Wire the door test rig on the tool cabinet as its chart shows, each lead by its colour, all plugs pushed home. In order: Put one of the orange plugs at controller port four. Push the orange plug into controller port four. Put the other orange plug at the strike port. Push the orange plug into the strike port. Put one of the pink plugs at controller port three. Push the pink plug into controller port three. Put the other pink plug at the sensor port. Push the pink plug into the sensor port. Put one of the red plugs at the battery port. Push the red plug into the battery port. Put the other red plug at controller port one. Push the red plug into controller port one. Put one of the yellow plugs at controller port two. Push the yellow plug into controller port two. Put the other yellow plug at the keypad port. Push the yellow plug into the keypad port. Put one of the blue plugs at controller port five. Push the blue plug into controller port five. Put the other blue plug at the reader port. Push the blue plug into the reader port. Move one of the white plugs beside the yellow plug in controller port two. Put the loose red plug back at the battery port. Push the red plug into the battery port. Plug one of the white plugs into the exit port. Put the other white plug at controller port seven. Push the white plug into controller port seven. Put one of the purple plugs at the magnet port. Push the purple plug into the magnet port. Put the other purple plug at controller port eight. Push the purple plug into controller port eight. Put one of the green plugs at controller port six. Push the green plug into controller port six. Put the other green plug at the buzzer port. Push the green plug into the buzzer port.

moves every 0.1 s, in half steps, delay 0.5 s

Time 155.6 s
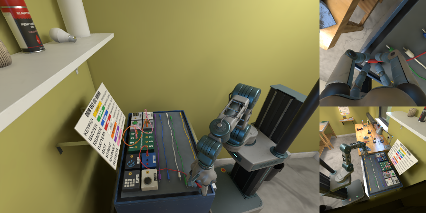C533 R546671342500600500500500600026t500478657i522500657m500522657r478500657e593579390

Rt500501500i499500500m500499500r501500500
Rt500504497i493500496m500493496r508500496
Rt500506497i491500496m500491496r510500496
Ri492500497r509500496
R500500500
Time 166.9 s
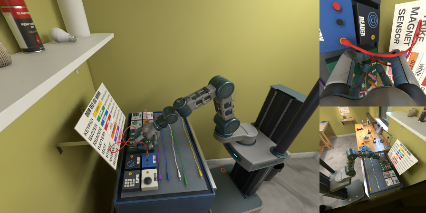C533 R467659395434575494441453565030t500475658i524500657m500524657r475500658e576581415

hold
hold
hold
hold
Rt500506500i496500501m500496501r506500500
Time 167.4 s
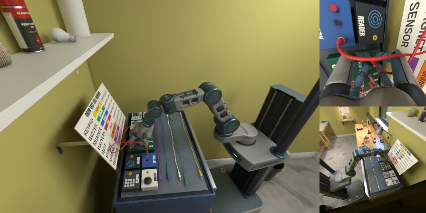C533 R464660395457590496430469564030t500475658i524500657m500524657r475500658e562589413

hold
Rt500506499i495500500m500496500
Rt500506500i494500500m500494500r506500500
Rt500505500i494500500m500494500r506500500
Rt500505500i495500500r506500500
Rt500506500i494500500m500494500r506500500
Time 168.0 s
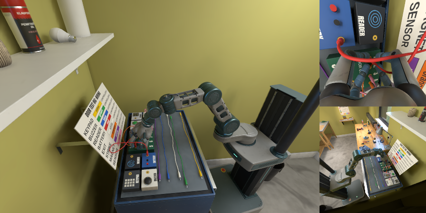C533 R464660395457590496430469565028t500476658i524500657m500524657r476500658e562589413

Rt500501500i494500500m500494500r506500500
Rt500502499i497500499m500498499r502500499
Rt500512493i482500489m500482489r518500489
Rt500523485i467500475m500467476r533500475
Rt500529479i458500464m500459465r541500464
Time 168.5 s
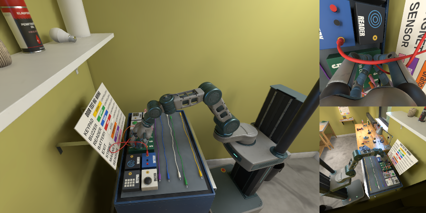C533 R464660395457590496430469565012t500486658i516500658m500516658r485500658e562589413

Rr541500465
hold
Ri460500466m500460467r540500466
hold
hold
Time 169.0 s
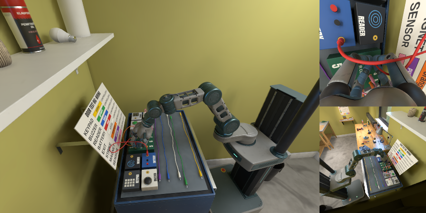C533 R465661395457590496430470565005t500488657i513500658m500513657r488500657e562589413

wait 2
R496502499
R496508499
R496512499
R496518499
R494522500
R494524500
R494528500
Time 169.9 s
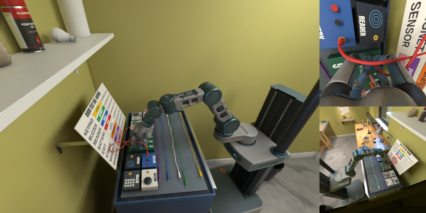C533 R465661395457590496430470565004t500489656i512500657m500512657r489500657e562589413

R493526498
R493530498
R493534498
hold
R494504500
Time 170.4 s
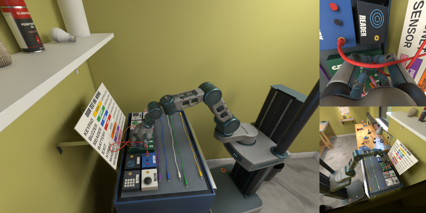C533 R465662395456590496430469565004t500489656i512500657m500512657r489500657e562589413

hold
hold
R496506499
hold
hold
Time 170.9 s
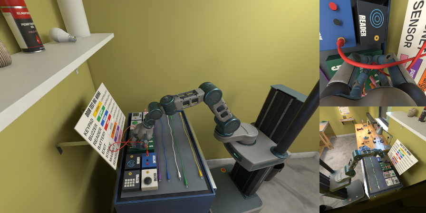C533 R465662395456590496430469565004t500490656i512500657m500512657r489500656e561589413

R498502501500500500500
hold
hold
hold
R500500500500500500500
hold
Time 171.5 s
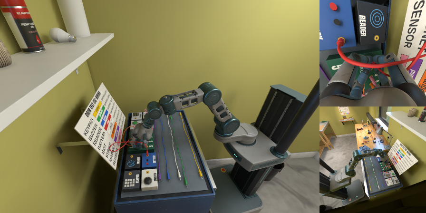C533 R465662395457590496430470565004t500490656i512500657m500512657r489500656e561589413

hold
hold
hold
Rt500522485i465500472m500465473r534500473
Rt500508494i483500488m500483488r516500489
Rt500495501i502500499m500502499r497500499
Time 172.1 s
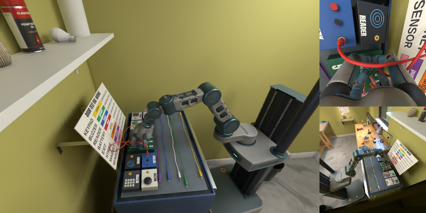C533 R465662395458591496430470565004t500490656i512500657m500512657r489500656e561589413

Rt500491502i507500501m500507501r491500501
Rt500491502i508500501m500508501r491500501
Ri507500501m500507501r492500502
Rt500498500i503500500m500503500r497500500
Rm500500501
Ri499500500m500499500
Rt500502499i495500498m500495498r504500499
Rt500504499i492500497m500493497r507500498
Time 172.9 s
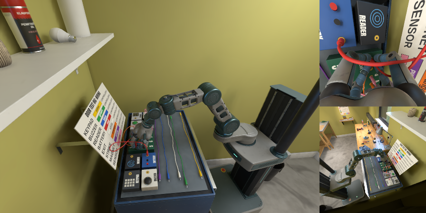C533 R465662395457590496430470565019t500481657i519500658m500519657r481500657e561589413

R500500500501500502500m500494497r506500498
R504488499t500499501i503500501m500502501r498500501
R513470501i505500502
R529454506500496500500i506500502m500505502
R546448514503490497500i503500501m500503501
R566450529509482493500i501500500m500501500
R584460541514470490500
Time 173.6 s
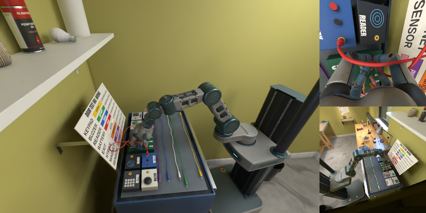C533 R465662395457590496430470564013t500483656i515500656m500515656r485500655e562589413

R594468555515462487500i499500500
R596474562517458485500
R591484572519456486500
R581494583520454488500
R571502596520450490500
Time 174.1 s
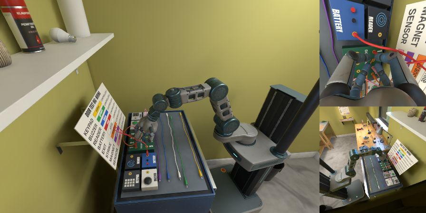C533 R474651398458591495425468558020t500481657i520500658m500520657r481500657e571583416

R561508607521448492500
R558512610521448492500
R558512610521450492500
R556512609521450492500
R556512609521448492500
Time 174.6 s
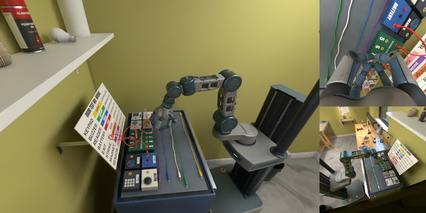C533 R498646416468595497407469521020t500481657i520500657m500520657r481500657e590577427

R556512609520448490500
R557514607518450489500
R554520605512452484500
R550528604506456476500
R540536591500464471500
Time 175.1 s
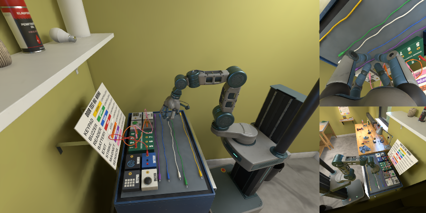C533 R513648445474597501408475471020t500481657i519500657m500520657r481500657e601576437

R530540569497474474500
R518532541497484482500
R509522518499494490500
R503512503
R500504500
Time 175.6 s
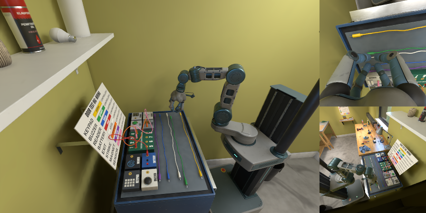C533 R528653474485599503429491430020t500481657i519500657m500520657r481500657e604576448

hold
R500500500500500500500
hold
hold
R511508501t500497500i503500500m500503500r497500500
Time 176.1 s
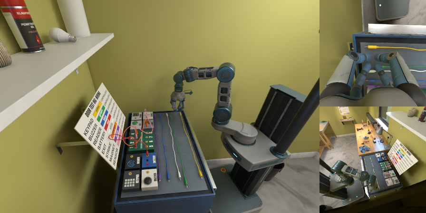C533 R532661484500600500438500422020t500481657i519500657m500520657r481500657e596577455

R521518502500502500500
R530528504500504500500
R535534505500504500500i501500500
R526532503
R513524501500502500500
R504518499
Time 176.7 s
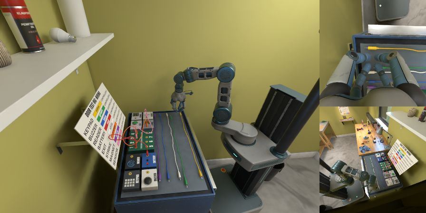C533 R534662484500600500438500422022t500479657i521500657m500521657r480500657e596577455

R502512499
R500506500
hold
hold
hold
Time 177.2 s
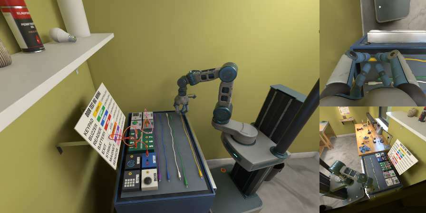C533 R540670485500600500436500423026t500478657i522500658m500522657r478500657e599576455

Rt500505500i495500500m500496500r504500500
R498500501
Rt500505500i495500500m500496500
Rt500505500i495500500m500496500r504500500
Rt500505500i495500500m500496500r504500500
Rt500501500i495500500m500496500r504500500
Rt500505498i492500496m500493497r507500497
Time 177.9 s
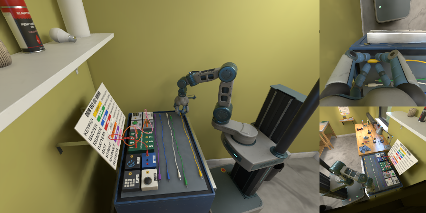C533 R540671485500600500436500423024t500479657i521500658m500522657r479500657e599576455

Rt500505497m500493496r507500496
hold
Ri495500497
R500500500t500503498i494500497m500495497r505500497
Rt500504498i493500496m500493497r506500497
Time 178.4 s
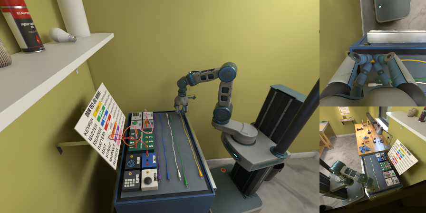C533 R539671485500600500436500423012t500485658i514500658m500516657r484500657e599576455

R500496500t500505497i492500495m500492496r508500496
R500494500t500506497i490500494m500491495r509500495
Ri489500494m500490495r510500495
Rt500507497i488500494m500489494r511500494
Rt500508496i487500493m500488493r512500493
Rt500509495i486500492m500487492r513500492
Ri485500491m500485492r515500492
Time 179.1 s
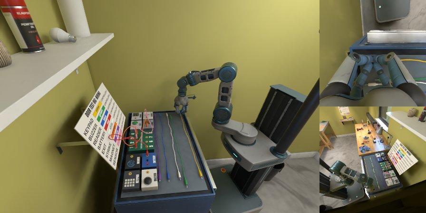C533 R539670485500600500436500423007t500488656i512500656m500514656r486500656e599576455

Rt500510494i484500490m500484491r516500491
R500496500i482500489m500483490r517500490
R500490500t500512493m500482489r518500489
R498476494503502503500i480500488m500481489r519500489
R496458485505506511500t500513493i479500487m500480488r520500488
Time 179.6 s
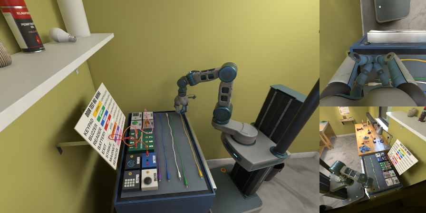C533 R539670485500600500436500423007t500488656i512500656m500514656r486500656e599576455

R488444464505516519500t500514492i478500486m500479487r521500487
R477442440503528524500t500515491i477500485m500478486r522500486
R464448417499538527500i476500484m500477485r523500485
R456454402495544526500t500516490i475500483m500476484r524500484
R454460395490546524500i474500482m500475483r525500483
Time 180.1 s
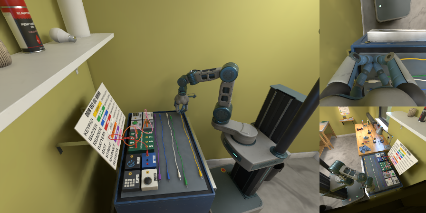C533 R539666484498600501435499424007t500488656i512500656m500514656r486500656e600576454

R451468393486544523500t500517489i473500481m500474482r526500482
R451476391483542519500t500518489i472500481m500473482r527500482
R451484391482540516500t500519488i471500479m500472480r528500480
R448488390479536514500
R446490390479536514500t500520487i469500478m500470479r530500479
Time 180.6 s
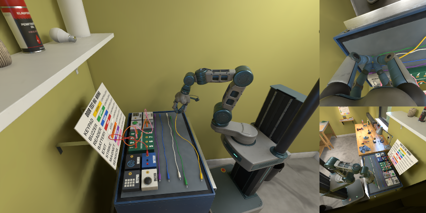C533 R530652465476597505417482448007t500488656i512500656m500514656r486500656e613577441

R448490390479536512500i469500477m500469478r531500478
R448490388477534513500t500521486i468500476m500468477r532500477
R448490390477534513500t500522485i467500474m500467475r533500475
R448490390476534511500
R448490390474534511500t500523484i465500473m500466474r534500474
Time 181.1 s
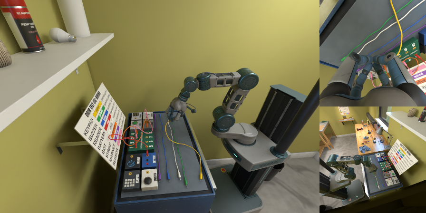C533 R517647435463593502408464485007t500488656i512500656m500514656r486500656e614578433

R448490390474534511500t500524483i464500471m500465472r535500472
R448490390474532511500
R446492390474532511500t500525482i463500469m500463470r537500470
R440496398475528515500
R430504407481522522500
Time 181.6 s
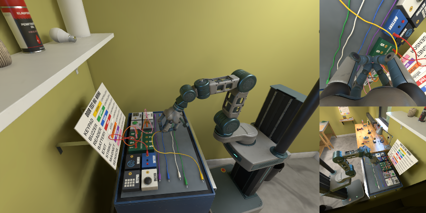C533 R504645405454589496413456523007t500488656i512500656m500514656r486500656e604576424

R419512419485516529500
R409520428491510536500
R403522436495508541500
R402524440495506541500
R419530448496504537500
